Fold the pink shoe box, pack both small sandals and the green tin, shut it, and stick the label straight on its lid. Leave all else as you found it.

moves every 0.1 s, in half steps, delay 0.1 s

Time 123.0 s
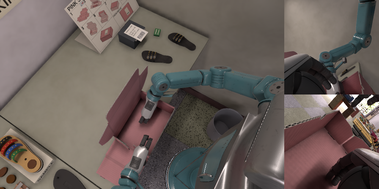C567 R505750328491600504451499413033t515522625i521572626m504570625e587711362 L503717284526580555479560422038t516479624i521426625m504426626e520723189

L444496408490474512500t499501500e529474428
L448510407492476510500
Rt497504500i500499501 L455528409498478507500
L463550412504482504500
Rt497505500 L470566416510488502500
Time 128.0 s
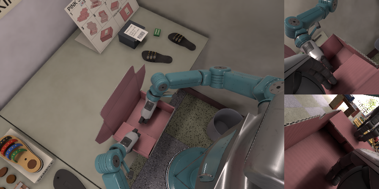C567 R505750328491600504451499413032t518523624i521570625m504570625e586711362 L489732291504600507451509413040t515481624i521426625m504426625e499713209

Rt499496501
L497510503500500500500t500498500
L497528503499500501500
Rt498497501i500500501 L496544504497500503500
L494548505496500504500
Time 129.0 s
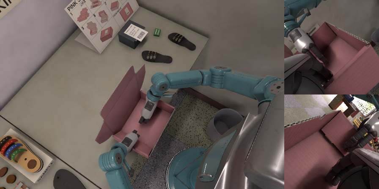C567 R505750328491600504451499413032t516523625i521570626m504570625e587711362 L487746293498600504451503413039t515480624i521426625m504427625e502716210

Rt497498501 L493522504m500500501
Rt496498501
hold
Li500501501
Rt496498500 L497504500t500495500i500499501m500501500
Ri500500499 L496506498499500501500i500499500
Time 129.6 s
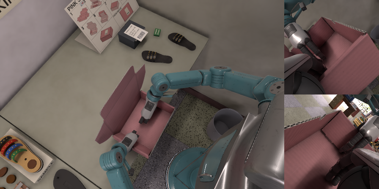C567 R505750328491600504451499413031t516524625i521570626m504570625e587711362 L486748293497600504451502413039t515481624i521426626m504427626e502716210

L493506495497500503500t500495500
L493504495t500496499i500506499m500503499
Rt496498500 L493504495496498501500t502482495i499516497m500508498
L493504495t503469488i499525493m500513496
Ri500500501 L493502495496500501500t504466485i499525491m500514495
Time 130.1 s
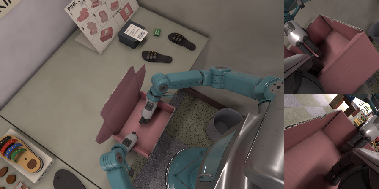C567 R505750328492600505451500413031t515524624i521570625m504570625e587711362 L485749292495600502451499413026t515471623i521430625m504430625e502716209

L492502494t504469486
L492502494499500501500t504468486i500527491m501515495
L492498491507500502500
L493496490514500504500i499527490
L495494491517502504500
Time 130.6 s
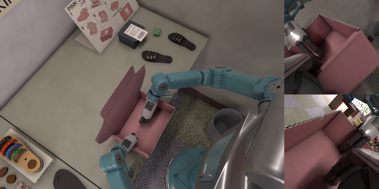C567 R505750327491600504451499413031t515523624i521569625m504570625e587711362 L484749290493600505451501413009t516462621i522439624m505437623e503716206

L499488499518502502500t503472487i498522491m500512497
Ri500502501 L500486500518502502500m500508498
Ri500503501 L499486499515502502500t504473486i499520492m500509497
Rt496500500 L500490500510502502500t504471485i497521491m500511496
Lt503470485i495522490
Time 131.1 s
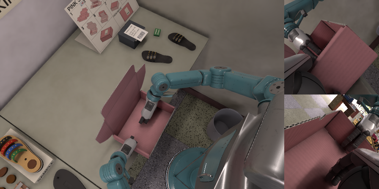C567 R505750327491600503451498413032t515522625i521568625m504570625e587711362 L484748290491598519450512414003t518461622i528443624m504442623e506718201

Ri500504501
Rt496501500
Ri500504501 L499496501501500504500
L501498504503498516500
Ri500504501 L506500503507496526500
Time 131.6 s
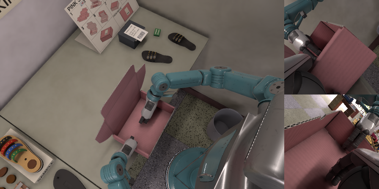C567 R505750327491600503451498413031t515523624i521569625m504570625e587711362 L484748290486597520449510414003t515460622i519443624m503442624e507718200

Rt496501500i500504501 L507500505508496530500
Ri500505501 L508502506507498531500
L507506505510498532500t504469483
L507510505511496530500
L507512505510496532500
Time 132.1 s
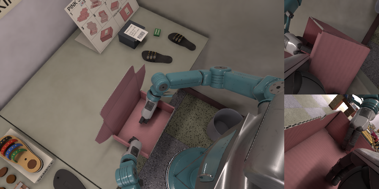C567 R505750328491600504451499413031t515524624i521570625m504570625e587711362 L485749290460588526450503413003t515462623i519444624m504443624e513720193

L506516503509498527500t504467482
L506516503506500519500
hold
hold
hold
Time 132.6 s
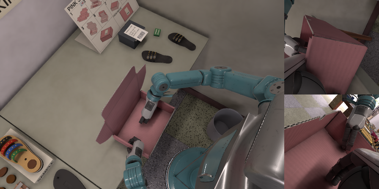C567 R505750328491600504451499413031t515524624i521570625m504570625e587711362 L485749290453584527452501412003t516462623i519444624m504443624e515721192

L504520504504500513500t504469483i500518491
L504522504502498514500t503475488i501514494m501506497
Lt501482493i498509496m501503498
Lt499487495i494504498m500501499
Lt499490497i497503499m500500499
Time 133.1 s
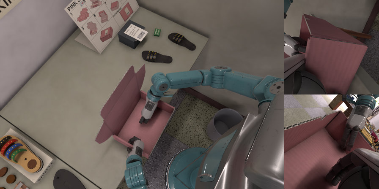C567 R505750328491600504451499413031t515524624i521570625m504570625e587711362 L485749290451583526453499412005t517464623i522444624m505443624e516722193

Lt499492498i499502500m500499500
Ri501505501 Lt499494498i500501500
Rt497500500
hold
Lt499494498
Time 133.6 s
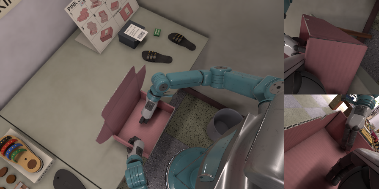C567 R505750328491600504451499413031t515524624i521570625m504570625e587711362 L485749291450583526453499412007t517465624i521444624m505442624e516722193

Rt497500501i501505502 Lt499495499i500500499
R501528504i501504502 Li500499500m500499501
R501502504t499501500i500501500 Lt499496499
R501460504t501515496i499490497m500494498 L504522499
R500418503t503527491i499481494m500490497
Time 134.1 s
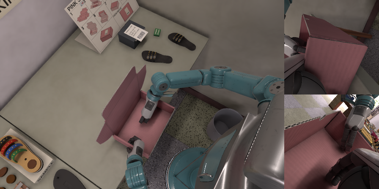C567 R505747328492600503451499413026t514527624i521568625m504569625e587710363 L485749291450582527452500412008t516466624i521443624m504441625e517722192

R499394501t503524492m500490498 Lt500496499
R505412512500500503500t499490503i501507502m500502502
R508454515t499482506
L501522499498500504500t500497499
Ri500503501
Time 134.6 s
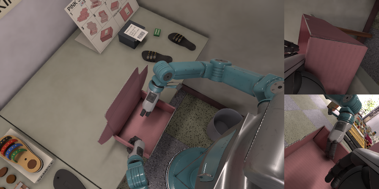C567 R507730330490599504451498413022t515529624i521566625m504566625e585705367 L485749291449582527452499412008t515466624i521443624m504441625e517722192

hold
R499500501 L499500501500500500500t501496499
hold
L499504501i500501500
Lt500497499
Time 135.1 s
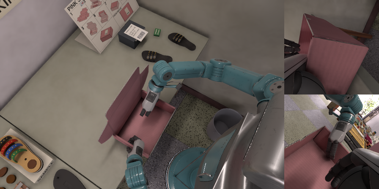C567 R506730330491599503451498413024t515527625i521567625m504566625e585705367 L485748291450583527452500412008t516465624i521442624m504441625e516722192

hold
R503500503
R507494510501500501500
R509486516503500503500
R512482519503500506500
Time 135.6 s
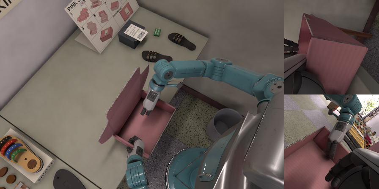C567 R507728332489599504451499413024t515527625i521567625m504566625e586704369 L485748291450582527452499412008t515465624i521442625m504441625e517722192

R518486529503500506500
R534492555504498510500
R541508568506498516500
R532536547510500523500
R516560518512500525500
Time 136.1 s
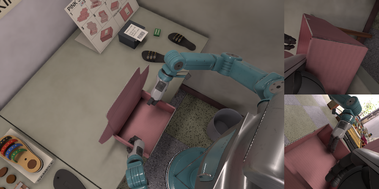C567 R515729344477597509452497413024t515527625i521567625m504566625e600705374 L485748291450582527452499412008t515465624i521442625m504441625e517722192

R507570502513500523500
R504572499513500520500
R503572497513500520500
R503560497510500517500
R503534497505500512500
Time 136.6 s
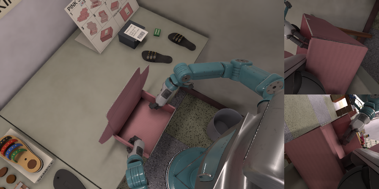C567 R515745344460590519452497412024t515527625i521567625m504566625e611711371 L485748291450582527452499412008t515465624i521442625m504441625e517722192

hold
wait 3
Li500502500
R499498499
hold
Li500502499m500501500
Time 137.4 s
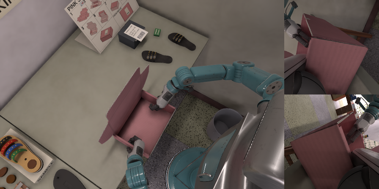C567 R515747344457588520452497412024t515527625i521567625m504566625e614712369 L485748291450582527452499412008t515465624i521443625m504441625e517722192

hold
hold
R499500501t500506500i500496500m500495500
R500502503501500501500t500507500i500495500
R500502503501500504500i500495500m500494500
R500502503501500504500t500505500i500495500m500494500
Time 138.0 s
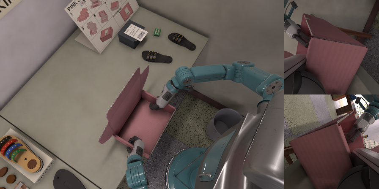C567 R515747345456588521452497412015t515532625i521563625m504562625e614712369 L485748291450582527452499412007t515465624i521443624m505442625e517722192

R498502504t500500499i500495500m500495500
R498502504500500503500t500499500i500495500m500494500
R497502503501500504500i500494500m500494500
R498504504i500494500m500500499
R500508503504500504500
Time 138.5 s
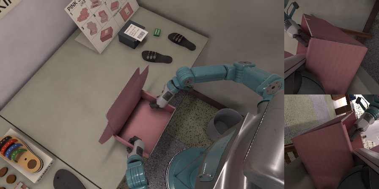C567 R514748345453586521453496412008t515532625i521555626m504555626e616712369 L485748291450582527452499412007t515465624i521443624m505442625e517722192

R500514503505502506500t500507498i500496498m500496498
R501518501507502507500t501513496i499493496m501493498
R504522502507502507500t501517494i499490495m501493498
R504524502507500505500
hold
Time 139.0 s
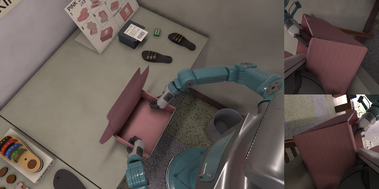C567 R514748345449583524452496413005t515535624i521554625m505554625e617713368 L485748291450582527452499412007t515465624i521443624m504442625e517722192

R503524503
hold
Rt501514496i499492497 Lt501497500
R503526500508502503500t501511497i499494498
R502528496511504503500t501509497i499495498m500496498
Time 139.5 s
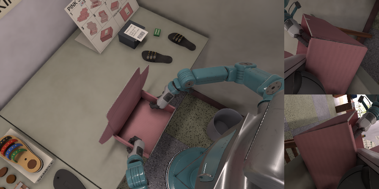C567 R514748345450583524452497413005t515535624i521554625m505554625e617713368 L485748291450582527453499412007t515465624i521443625m505442625e517722192

Rt501508498m500496499 Lt501496499i500502499
Rt500507498i500496499m500497499 Lm500501500
R504526499507500505500i500497499
Rt501507498
Li500503500
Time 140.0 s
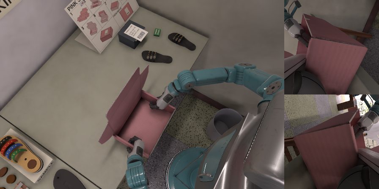C567 R514748345451583527450499413005t515534624i521554625m504554625e617714367 L485748291450582527453499412007t515465624i521443624m505442625e517722192

Rt501506498i500498499m500498499
R503530497508502506500t501505499
R503534494511502506500 Lt501496499m500501499
Rt500504499i500499500 Lt501495499
R504532496507502505500
Rm500499500
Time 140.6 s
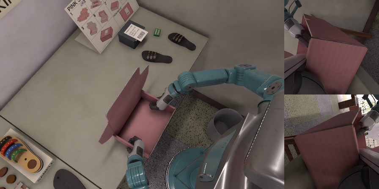C567 R514749345451582530450501414006t514532625i521554625m504554625e617715367 L485748291450582527452499412007t515465624i521444625m505442625e517722192

hold
R504528499t501506499i500499500 Lt501494498i499504498
R504522502501498501500t502510498i499497499m500497499 L499502499500502497500t502490497i499506498m500502500
R503514506497496497500t502514496i499494498m500496498 L496502498500504494500t502489496i499507497m500503499
R498506510496496496500 L491500502499506493500
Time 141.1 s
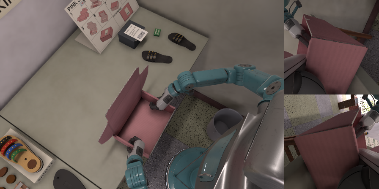C567 R514749345453584527450500413005t514533624i521553625m504554625e616714367 L485749291452584527452500413005t515464624i521444625m504443625e516722192

R491498514494498497500t502513496i500493497m500495498 L484500506499506493500
R478496520494500497500 L470498514500506494500t501489497
R466498525496500496500 L459498521499504493500
R462500526496502496500 L454498523499504493500
R460500528496502496500 L452498525497504494500
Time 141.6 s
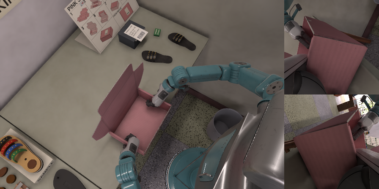C567 R509749348457587524450499413005t514534624i521554625m504554626e610713368 L479749294458587526449501414005t515463624i521444625m504443625e511720197

R460500528496502496500 L451500526497504494500
R460500528495502494500 L451500526498504491500
R460500528496502493500 L451500526498504491500
R463500525496502493500 L455500525496502493500
R477500516 L470500514
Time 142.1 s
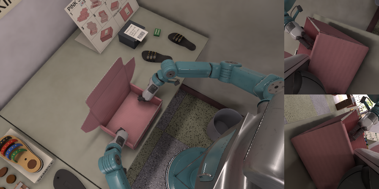C567 R498749355463590521448499414005t515534624i521554625m504554626e596710368 L467748302465590525446502416005t515463624i521443625m504442625e501715210

hold
hold
hold
B501499500
Lt501491497i500509497 B508496500
L497502500 B521489500
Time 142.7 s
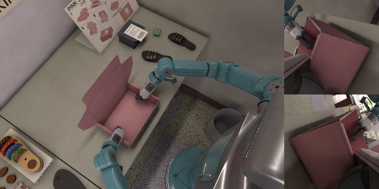C567 R497748356463591521448499415005t515534624i521554625m504554626e594710369 L465748303465590524446502416005t515462624i521443625m504442625e500715212

B530484501
B531484501
B522489501
Rt501511497i499492497m501494497
hold
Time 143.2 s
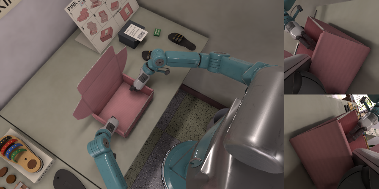C567 R488749369463591521448498414005t515534624i521554625m504554626e587710381 L457749316465591524446502416005t516463624i521443625m504442625e493715224

hold
hold
hold
hold
R500498500t500510497i499493497m500495498 L500498500t500493498i499508497m500502500
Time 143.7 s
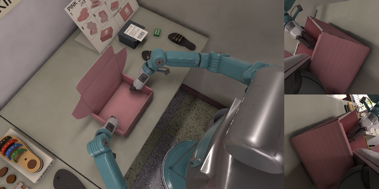C567 R489749369463591521448499414005t515534624i521554625m505554625e587710381 L458749315465590524446502416005t515463624i521443625m504442625e493715224

R500498500t500504499i500497499m500498499 L500498500t500497499i500503499m500501500
R500496500t500499500i500501500m500501500 L500496500t500501500i500499500m500499500
R500496500t500499500
R500496500t500498500i500502500m500502500 L500496500t500501500i500498500m500498500
R500490500t500498500i500502500m500502500 L500490500t500502500i500498500m500498500
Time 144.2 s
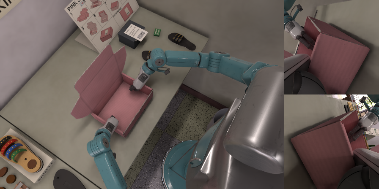C567 R489748369463591521448499414008t514533625i521556626m505555626e587709381 L458748315465590524446502416008t515464624i521441625m504441625e493714224

R501454499497508500500t500496500i500505500m500505500 L499456499507504499500t500505500i500495500m500495500
R501416499496518498500t500491500i500511500m500512500 L500420497514506498500t500511500i500490500m500490500
R501396499496522498500t501487500i500516500m500516500 L499402496517506498500t500515500i500486500m500485500
R503398503496524498500t501484500i500518500m500517500 L497402497520506498500t500518500i500483500m500483500
R510424520494528497500t501483500i500518500m500518500 L490408495524508497500t500519500i500482500m500482500
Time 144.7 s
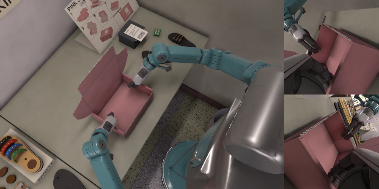C567 R489733368466591522440497420028t515524625i521567626m504567626e586706384 L458734315467589532444509418029t515474624i521431625m504430625e490712222

R518454538493532495500t500482500i500518500m500518500 L483414494529512496500t500519500i500482500m500482500
R526482549493536495500t500485500i500515500m500515500 L475430493531512496500t500519500i500482500m500482500
R529496555492536497500t500492500 L469446493531512496500t500517500i500484500m500483500
R530504557492536497500 L468454494531512496500t500515499i500489500m500486500
R528506558493536495500 L465454494533512494500i500493499
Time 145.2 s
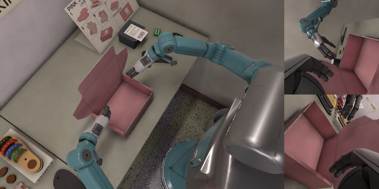C567 R496722380477594525417495444078t515500625i521593626m504592626e592702388 L452711314475577559436533430092t515506624i521399626m504399626e487708221

R527510559493536495500 L465454494534512496500
R524514559493536495500 L466456493533512497500i500497499
R524520559493536495500 L468456494531512496500
R521522559494536497500 L468456494531512496500
R521524559494536497500 L466458496531512496500
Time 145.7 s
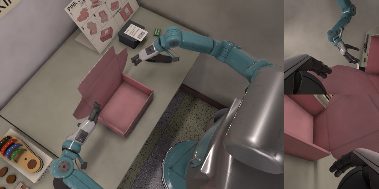C567 R502725394488596525404496472078t515500625i521593626m504593626e598702389 L444700313485558580432552449096t515512623i521394624m504394625e485707225

R520522558492536497500 L469460496531510496500
R520524558492536497500 L480474496520506498500
R521524559493536495500 L493490498507502499500
R523522558493536495500
R522520553494534497500
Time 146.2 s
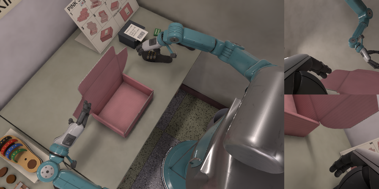C567 R509732411500598519400498508078t515500625i521593626m504593626e601703389 L439691313493540591430563466096t515512622i521394624m504394625e483703231

R513514535497522497500
hold
R500500500
R500500500
hold
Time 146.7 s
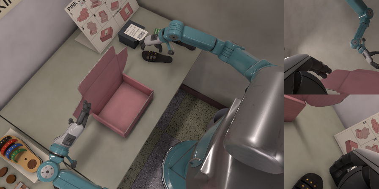C567 R512734417504598517402500521078t515500625i521593626m504593626e601703389 L439691313492541591430563466096t515512622i521394624m504394625e483703231

hold
L501500499
hold
L501500499
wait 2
R500518500500498500500t500501500i500498500m500498500
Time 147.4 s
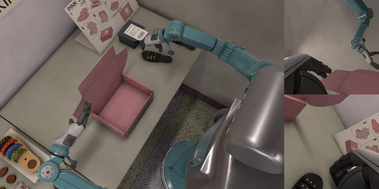C567 R511734417504598517402500521078t515500625i521593626m504593626e601703389 L439691313492541591430563466096t515512622i521394624m504394625e483703231

R499536501t500503500i500496500m500496500
R500544500500498500500
R499542501t500503500i500496500m500495500
R500544500t500503500i500496500m500495500
R500540500i500496500m500495500
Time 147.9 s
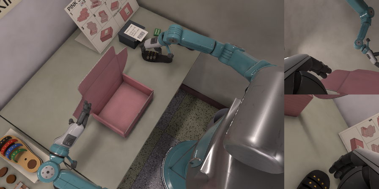C567 R511743417504598517402500520070t515503625i521588626m504588626e602706387 L439691313492541591430563466096t515512622i521394624m504394625e483703231

R500526500t500503500i500496500m500495500
Rt500503500i500496500m500495500
Ri500496500m500494500
Rt500503500i500496500m500494500
Rt500503500i500495500m500494500
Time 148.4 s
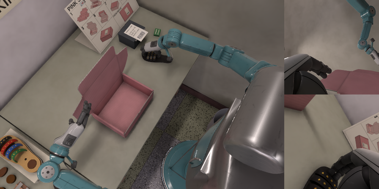C567 R511748417504598517402500520060t515507625i521583626m505580626e602707386 L439691313492541591430563466096t515512622i521394624m504394625e483703231

Rt500503500i500495500m500494500
Rt500503500i500495500m500494500
Rt500504500i500494500m500494500
Rt500504500i500494500m500494500
Rt500500499i500494500m500498500
